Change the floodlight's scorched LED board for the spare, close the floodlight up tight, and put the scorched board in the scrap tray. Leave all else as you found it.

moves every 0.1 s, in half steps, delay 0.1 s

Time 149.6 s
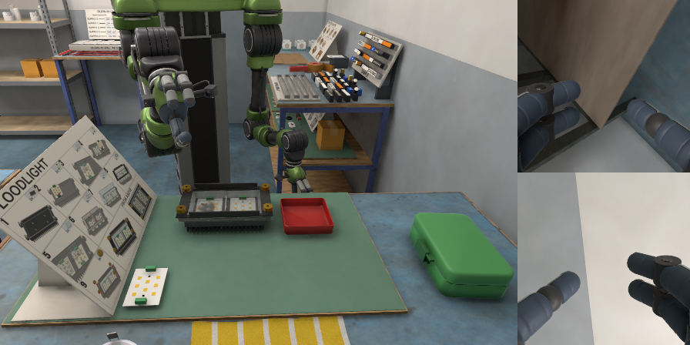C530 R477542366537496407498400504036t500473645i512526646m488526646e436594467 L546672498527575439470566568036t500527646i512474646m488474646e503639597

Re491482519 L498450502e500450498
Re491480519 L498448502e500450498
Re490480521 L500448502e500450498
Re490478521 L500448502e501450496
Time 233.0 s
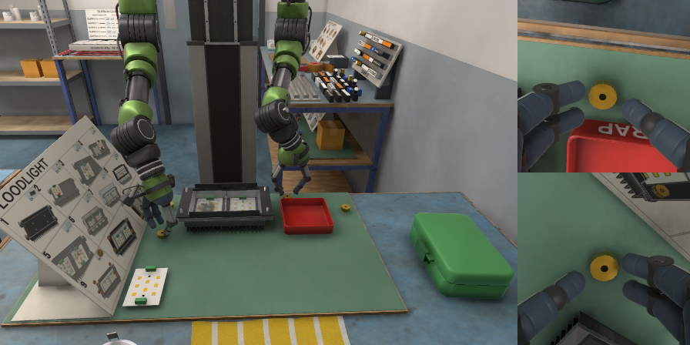C530 R444631416495600504426493567027t500477645i512522647m488522646e422531498 L527632460493600500600507506028t500523646i512478646m488478646e530534533

hold
hold
R500498502
R498496502 L502498502t500502500i500498500m500498500
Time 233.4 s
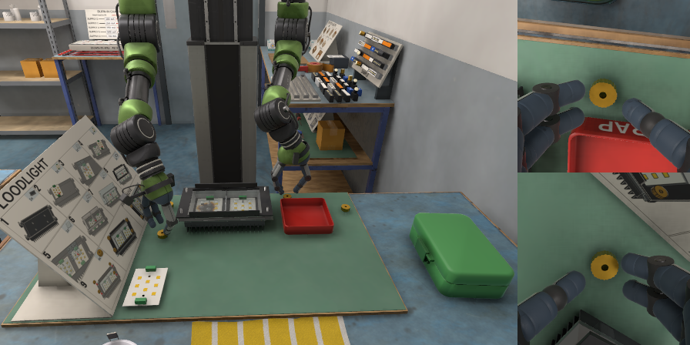C530 R444631415495600504426493567027t500477645i512522647m488522646e422531499 L527631459493600500600507505028t500523646i512478647m488478646e530534533

R486484502498500498500 L505480509500508500500t500511500i500490500m500489500
R469468501495500495500 L509458518500516500500t500519500i500482500m500481500
R459458501493500493500 L510434526500532498500t500523500i500477500m500477500
R461458502493500493500 L506420527498544498500
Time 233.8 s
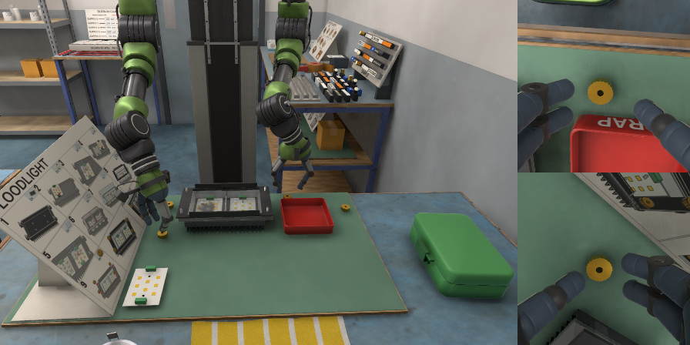C530 R441628415497600503426496567027t500477645i512522647m488522646e421531501 L528627461493600500600507499053t500536646i512466647m488466647e530534536

R473470502495500495500 L479424515498566498500m500490500
L450440494499586496500
L419464472499604496500
L400484457497612495500
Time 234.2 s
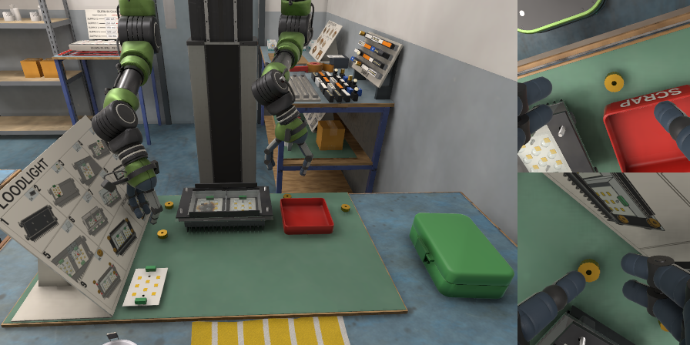C530 R437623415500600500426500567027t500477645i512522647m488522646e419532506 L524615463496600502591505459079t500548646i512453647m488453647e534532547

L391494447496610497500
L388498445496604499500
L388498441496592499500
L390500439496580501500
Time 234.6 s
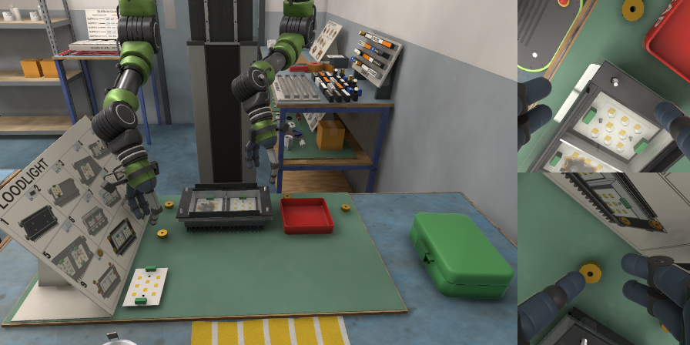C530 R437623415500600500426500567027t500477645i512522647m488522646e419532506 L505613453500600502546502411079t500549646i512452647m488452647e536533542

L399498437496562501500
L411498439498544502500
L429498450498530502500
L447500463500520502500
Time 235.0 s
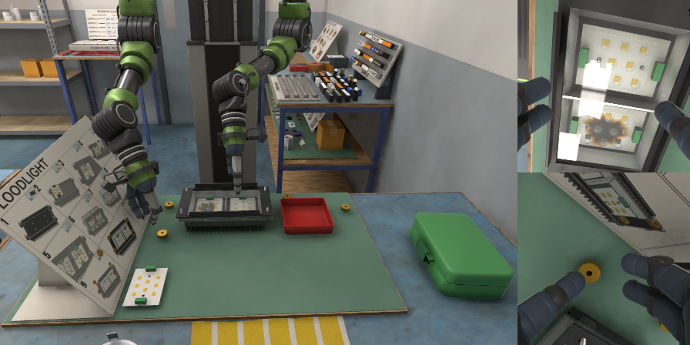C530 R437623415500600500426500567027t500477645i512522647m488522646e419532506 L488613442501600501512500401079t500549646i512452647m488452647e530534531

R500498502 L469500479500512502500
hold
hold
hold
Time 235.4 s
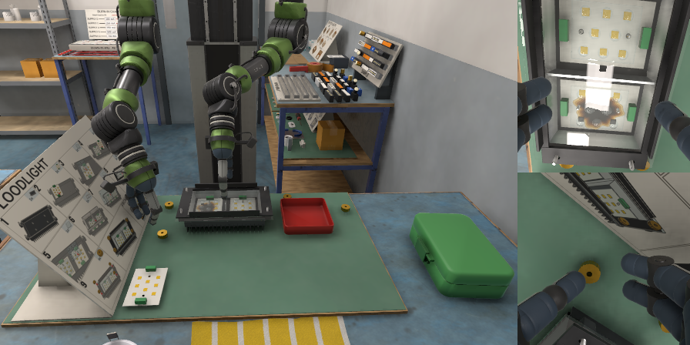C530 R437623415500600500426500567027t500477645i512522647m488522646e419532506 L482613438500600500504500400079t500549646i512452647m488452647e527534525

hold
hold
hold
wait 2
Re500508502 Le502508502
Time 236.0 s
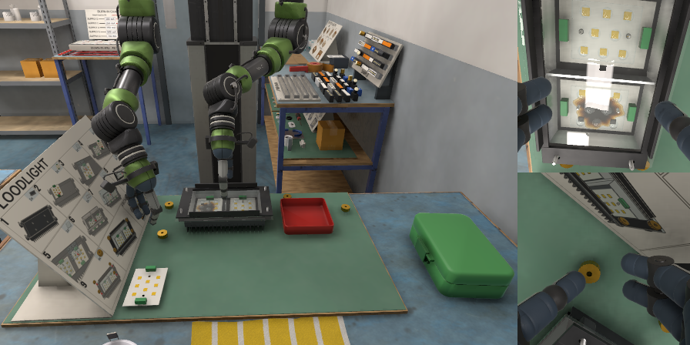C530 R437623415500600500426500567027t500477645i512522647m488522646e419532506 L482614438500600500504500400079t500549646i512452647m488452647e527534525

Re499516504 Le502516502
R500498502e499524508 L500496502e503522505
Re500528510 Le503526505
Re500532510 Le503532505
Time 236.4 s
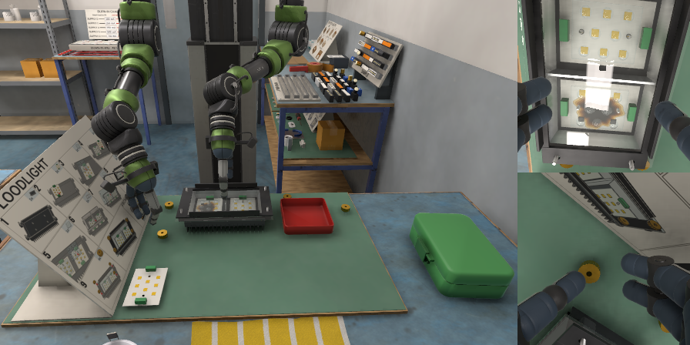C530 R437623415500600500426500567027t500477645i512522647m488522646e419535507 L482613438500600500504500400079t500549646i512452647m488452647e527536526

Re500538512 Le503536505
Re500542512 Le503540507
Re500546512 Le503544505
R502496500e500550512 Le503548505
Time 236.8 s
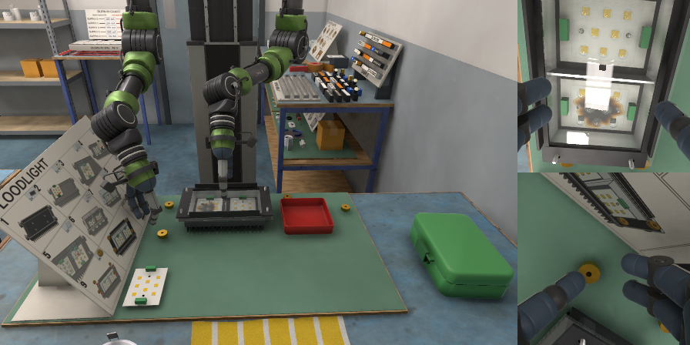C530 R436623415500600500426500567027t500477645i512522647m488522646e419541509 L482613438500600500504500400079t500549646i512452647m488452647e528542527

Re500552510 Le503550505
Re500552510 Le502552502
Re499552508 Le502552502
R500498502e499552506 Le500552500
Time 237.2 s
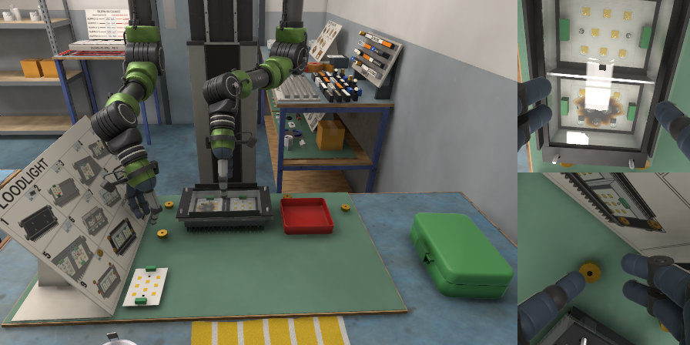C530 R437623415500600500426500567027t500477645i512522647m488522646e419550512 L482613438500600500504500400079t500549646i512452647m488452647e528551528

Re499552504 Le500552500
Re500552502 Le498552498
Re500552502 Le498552498
Re500552500 Le497552495
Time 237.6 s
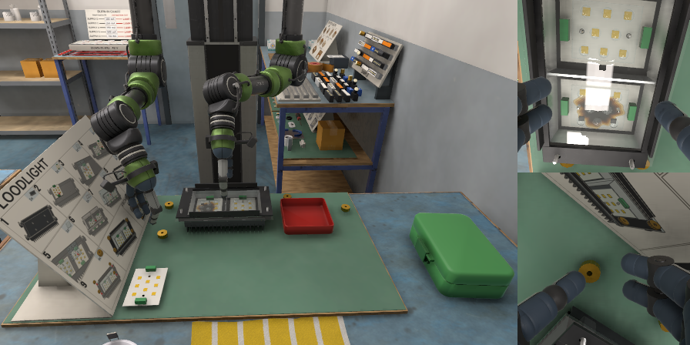C530 R437623415500600500426500567027t500477645i512522647m488522646e419559513 L482613438500600500504500400079t500549646i512452647m488452647e529560528

Re500552498 Le497552495
R500500502e500552498 Le497552493
Re501548496 L502500502e495550493
Re501542496 Le495544493
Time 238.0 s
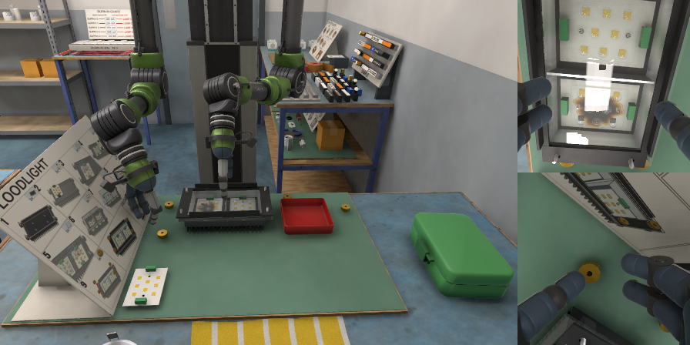C530 R436623415500600500426500567027t500477645i512522647m488522646e419568513 L482613438500600500504500400079t500549646i512452647m488452647e528569527

Re501536494 Le495536493
Re501530494 L500500500e495530493
Re501524496 Le497524493
hold
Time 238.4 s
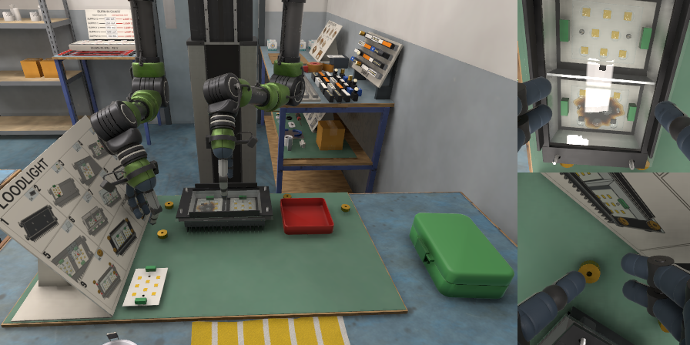C530 R436623415500600500426500567027t500477645i512522647m488522646e419575513 L482613438500600500504500400079t500549646i512452647m488452647e527576526

R502502502e501512496 L500500502e498512498
hold
hold
R500498500
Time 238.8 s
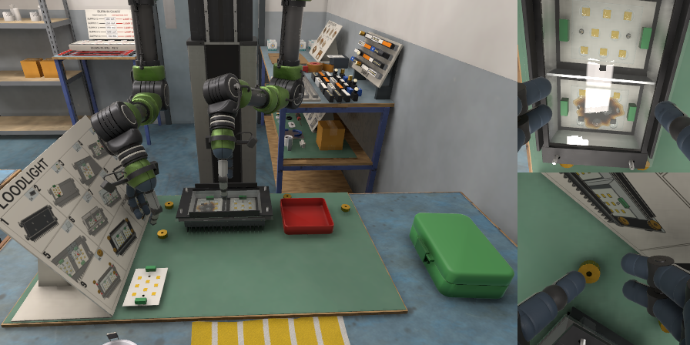C530 R437623415500600500426500567027t500477645i512522647m488522646e419578513 L482613438500600500504500400079t500549646i512452647m488452647e527578526

hold
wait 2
Rt500496500i500504500m500504500 L502518502
L502536502
L502546502
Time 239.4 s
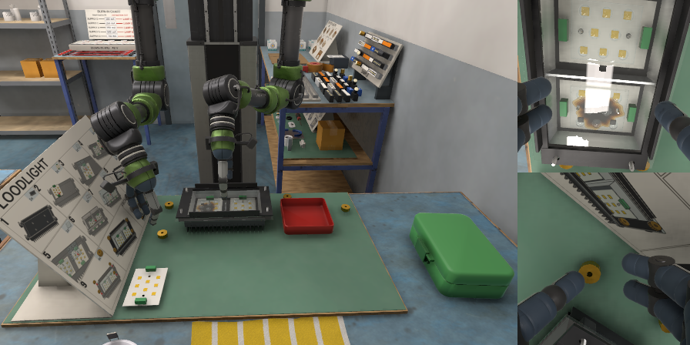C530 R437623415500600500426500567031t500475645i512523647m488523646e419578512 L482615438500600500504500400079t500549646i512452647m488452647e527579526

L500542502498500500500
L500536502
L499530504
L502520502
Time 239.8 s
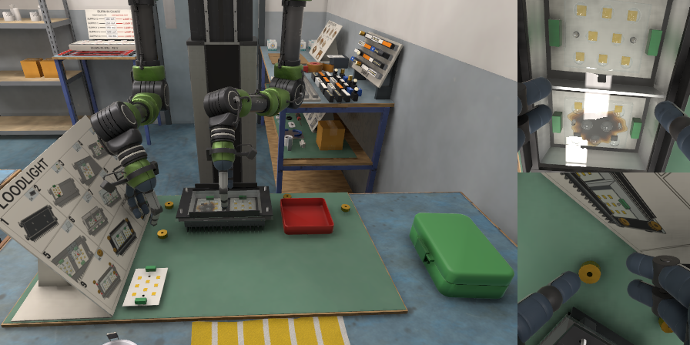C530 R437623415500600500426500567035t500473645i512525647m488525646e419578512 L482622438500600500504500400079t500549646i512452647m488452647e528579527

hold
hold
hold
L500498502t500505500i500495500m500495500
Lt500513500i500487500m500487500
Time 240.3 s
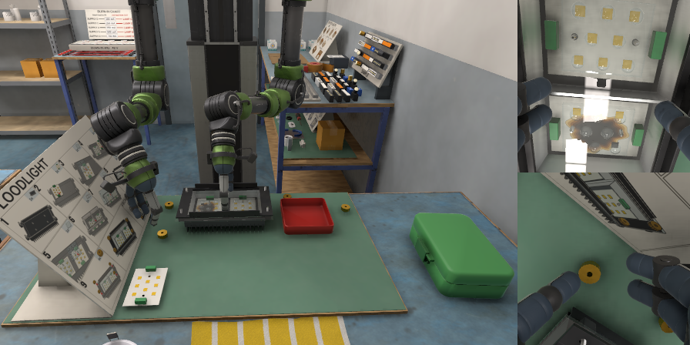C530 R437623415500600500426500567035t500473645i512525647m488526646e419578512 L482624438500600500504500400079t500549646i512452647m488452647e528579528

Lt500518500i500482500m500483500
L500498500
Lt500513498i500491499m500491499
Lt500516497i500490498m500490498
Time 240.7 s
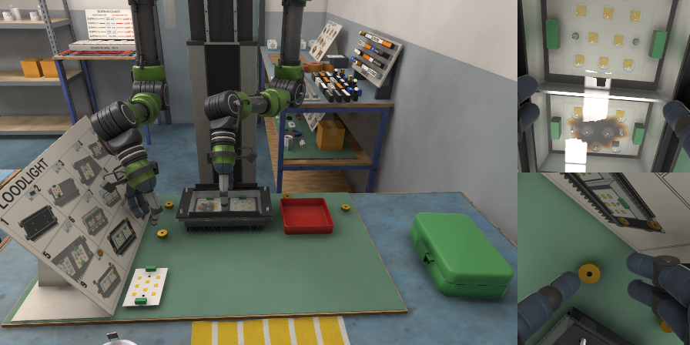C530 R437623415500600500426500567035t500473645i512525647m488526646e419578512 L482624438500600499504499400097t500556648i512442649m488442648e528579528

Lt500518496i500489497m500489498
Lt500520495i500488496m500487497
Lt500522494i500486496m500486497
Lt500524492i500485495m500485495
Lt500526491i500483495m500483495
L500502498t500528490i500482494m500482494
Lt500530489i500480494m500480494
Lt500532488i500479493m500479493
Lt500534487i500477493m500478492
L501500496t500536485i500476492m500476491
Lt500538484i500475491m500475491
Lt500540483i500473491m500473491
L501500496i500472490m500472490
Lt500541482i500471489m500471489
Lt500542482i500470489m500470489
L501496496i500469488m500469488
L501490496i500468487m500467487
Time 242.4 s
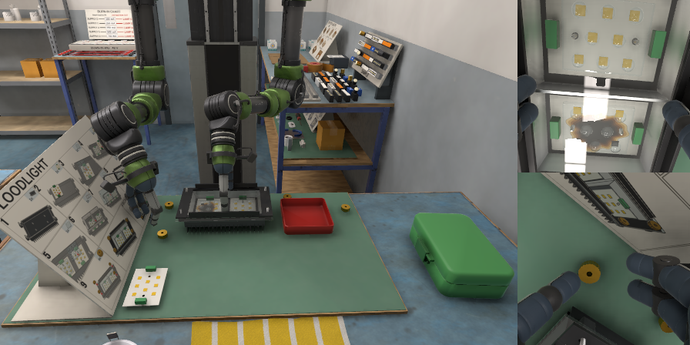C530 R437623415500600500426500567035t500473645i512525647m488526646e419578512 L482624438500600499504499400098t500556648i512441648m488441648e528579528

L501484496i500466486m500466486
L501478496i500465486m500465486
L500474498i500465485m500465485
L500474498i500464484m500464484
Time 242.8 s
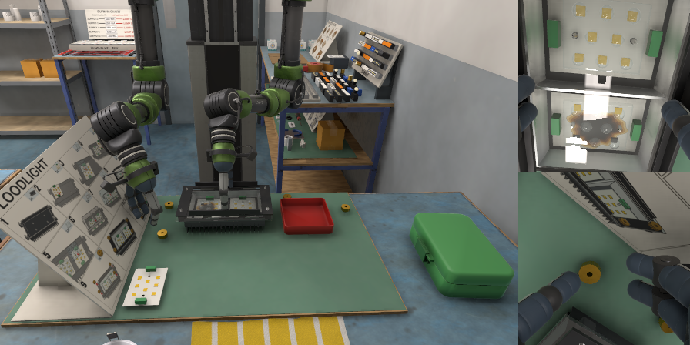C530 R437623415500600500426500567035t500473645i512525647m488526646e419578512 L482622438500600500504500400098t500555648i512440648m488440648e528579527

L500472500i500464483m500463483
L500472500i500463483
L500480502i500462482m500462482
L500488502i500461481m500461481
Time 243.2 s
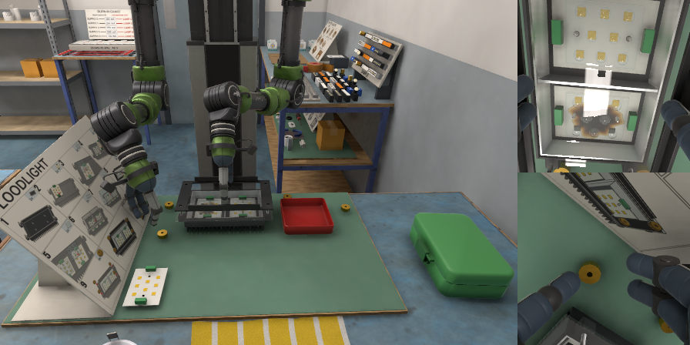C530 R437623415500600500426500567035t500473645i512525647m488526646e419578512 L482618437500600500505500400098t500554648i512440648m488440648e527579527

Li500460481m500460481
Li500459480m500459480
Li500459479m500458479
Li500458478m500458478
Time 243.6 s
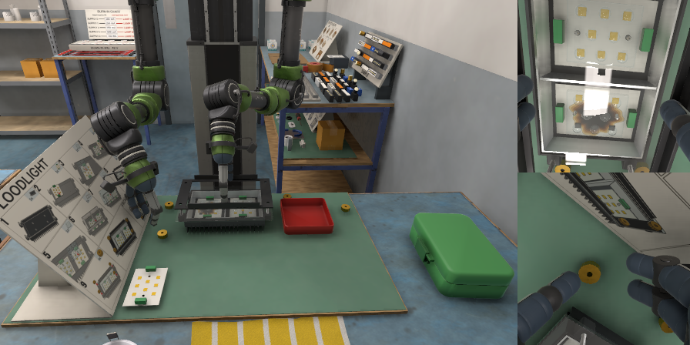C530 R437623415500600500426500567035t500473645i512525647m488526646e419578512 L482617437500600500504500400098t500554649i512439648m488439648e527579526

Li500458478m500458478
Li500458477m500458477
L500492502i500458477m500458477
L502486498500496500500i500458477m500458477
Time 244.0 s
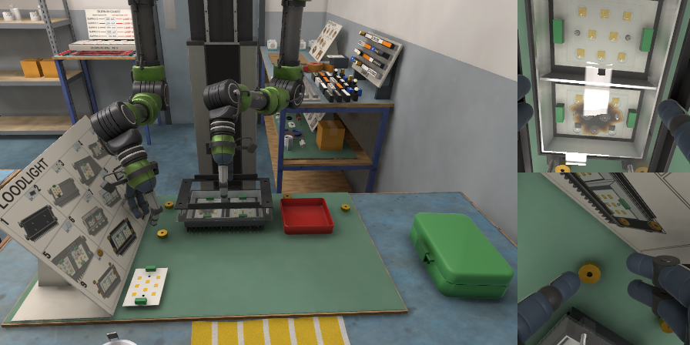C530 R437623415500600500426500567035t500473645i512525647m488526646e419578513 L482617437500600500504500400098t500552649i512437647m488437648e527579526

L511482484500486500500i500458477m500458477
L522482465500470500500i500458477
L539488437500448500500
L555492416498428500500
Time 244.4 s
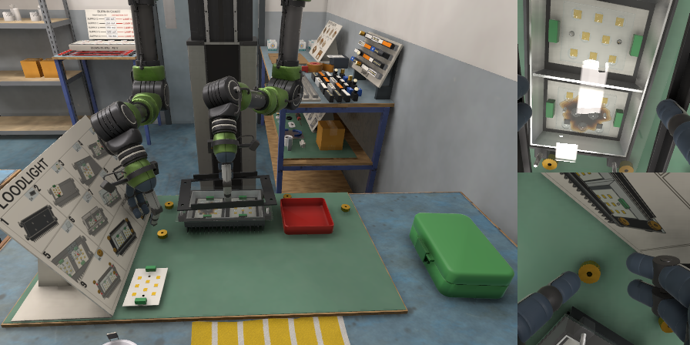C530 R437623415500600500426500567035t500473645i512525647m488526646e419578513 L485614433500600500516500401098t500551649i512436647m488436647e526578524

L563496399498416500500
L566498393498410500500
L567498391498410498500i500458476m500458476
L568496394498410498500
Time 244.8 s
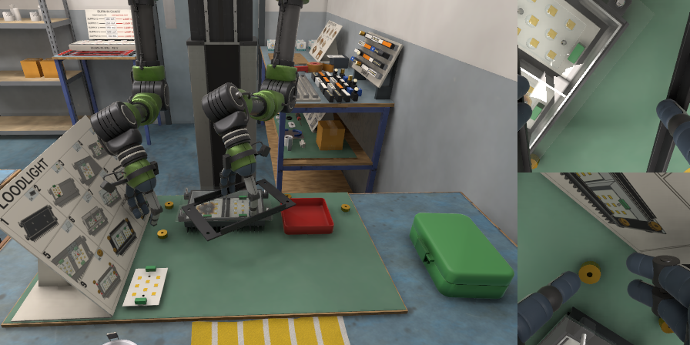C530 R437623415500600500426500567035t500473645i512525647m488526646e419578513 L495614416500600500562500421098t500551649i512436647m488436647e520576510

L568496394498410498500
L566498393498410500500
L566504395500410498500i500459477
L563516401500416498500m500459477
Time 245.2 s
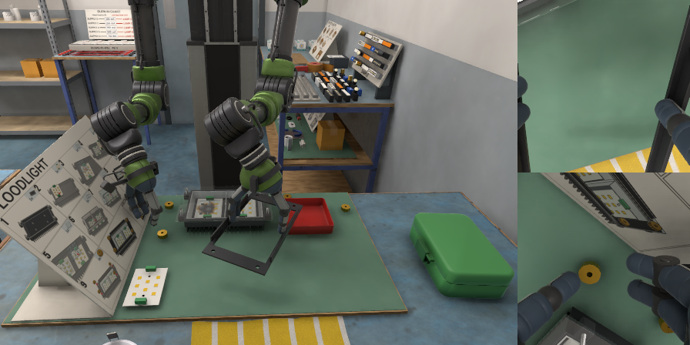C530 R437623415500600500426500567035t500473645i512525647m488526646e419578513 L507614396501600500594499466098t500550649i512435646m488435647e516569488

L549538423498434498500
L534560451498456500500
L518580479498478500500i500459478
L507586493
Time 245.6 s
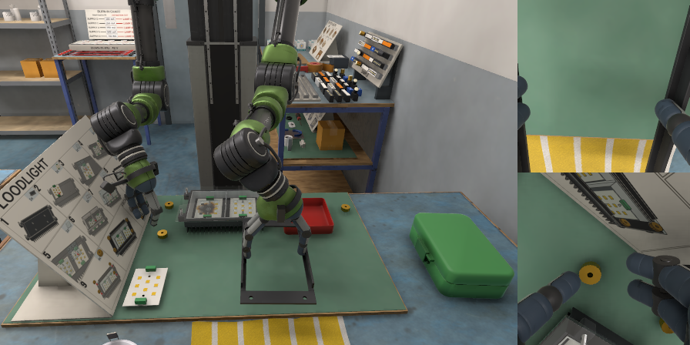C530 R437623415500600500426500567035t500473645i512525647m488526646e419578513 L515622383502600500600498504098t500550649i512435647m488435647e515555468

L502580502i500460478
L499562504
L500536502
L500514502
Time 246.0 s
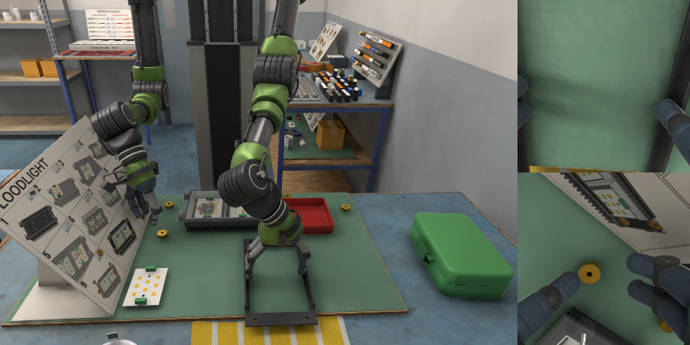C530 R437623415500600500426500567035t500473645i512525647m488526646e419578513 L516636383502600500600498506098t500550649i512435647m488435647e514549461

hold
Li500460477
hold
R502498502500494500500 Lt500524492i500484493m500485494
R507498509503466505500 Lt500506496i500506499m500506499
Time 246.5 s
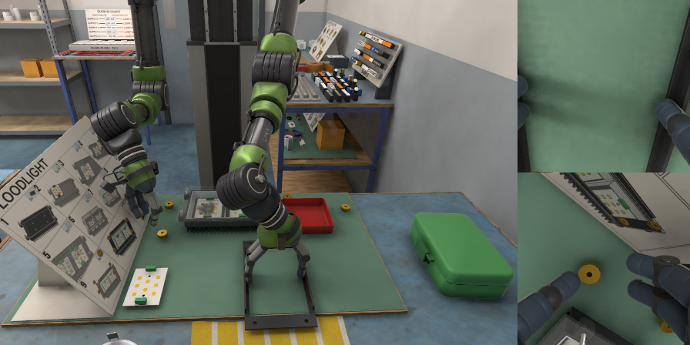C530 R436623415500600500426500567035t500473645i512525647m488526646e419578513 L516636382502600500600498506098t500550649i512435647m488435647e514547460

R512496516505434509500 Lt500502497i500510500m500511500
R517494521506404511500 L499500504t500495498i500512500m500512500
R518494525504388515500 L497498504t500491499i500513500m500513500
R520494526499380516500 L493496503t500489499i500513500m500513500
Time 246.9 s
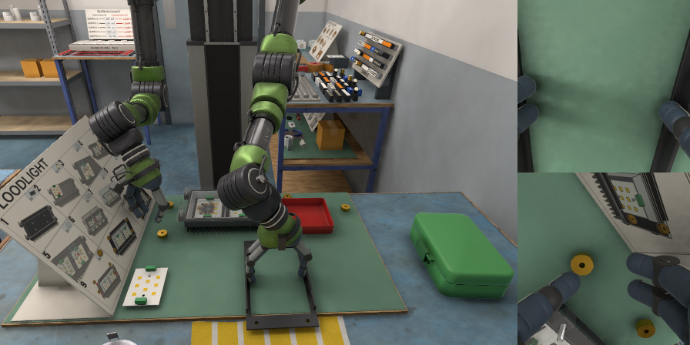C530 R438623417495600501408495540035t500473645i512525647m488526646e419578509 L516637382502600500600498505090t500551646i512443646m488444646e514548460

R519494530493378517500 L493492503t500488500i500513500m500513500
R519494530485380516500 L495480503t500488500i500513500m500513500
R519494532475382516500 L499468508t500488500i500512500m500512500
R519496534463386518500 L500454522499500504500t500490500i500512500m500512500
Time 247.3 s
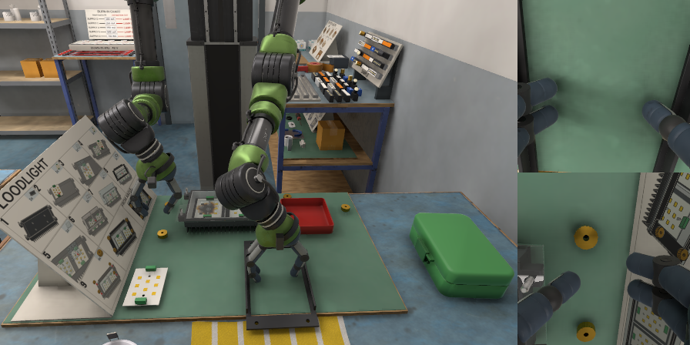C530 R441622421487599490406484469035t500473645i512525647m488526646e420577506 L515636382502600500600498505061t500537645i512459646m488459646e513548460

R519496534450388518500 L499446542500500510500t500495500i500512500m500512500
R517496533446384521500 L500442571499500518500t500499500i500501500m500501500
R515496533447378526500 L501442593500500524500t500485496i500510498m500509498
R515496531456370533500 L500450611499500528500t500499500i500504500m500503500
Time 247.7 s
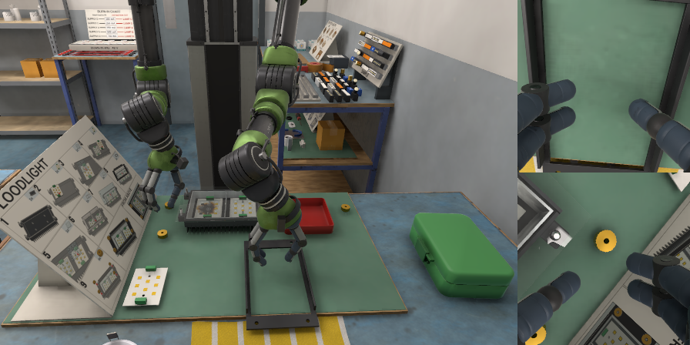C530 R444622426494590457449460424035t500473645i512525647m488526646e419579520 L514627388497600499600503505040t500528645i512471646m488471646e516559472

R515496529467366537500 L499460617499502532500t500491498i500509499m500509499
R516494525482364537500 L498476621499502532500t500506502i500500501m500500501
R514494523494366536500 L498488621501502533500
R514494523507370530500 L496496623501500533500
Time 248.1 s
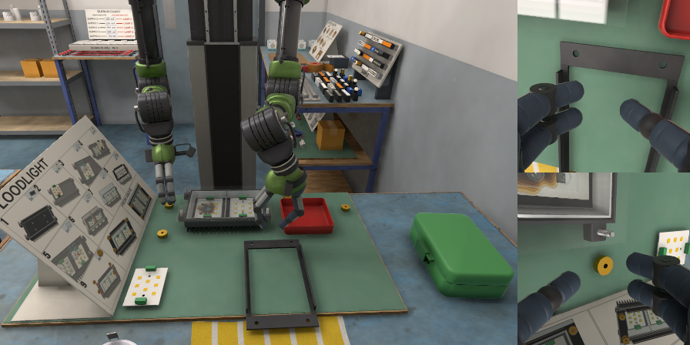C530 R447621430520579442525439425035t500473645i512526647m488526646e416578531 L514620408479598498598521505027t500521644i512477646m488477646e523571493

R515494521516376523500 L496500621501500533500
R515494521518382513500 L497500613499502530500
R515494519515390505500 L498500597500502526500
R511496518512406498500 L499500577500502522500
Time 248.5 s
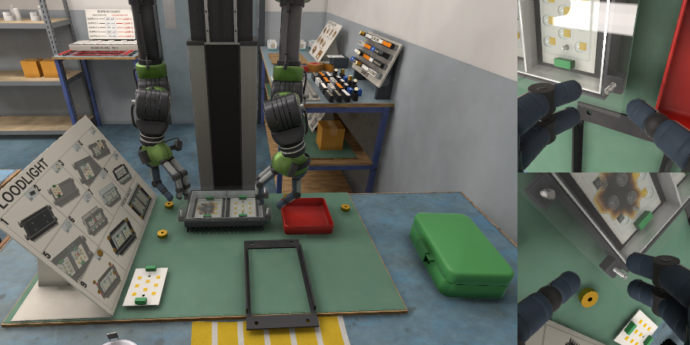C530 R450620434542586472579450463035t500473645i512525647m488526646e418579525 L513619429460592498592540504035t500526646i512475646m488475646e527577514

R510496514509426495500 L499500555501500516500
R505498509507454497500 L499500532
hold
hold
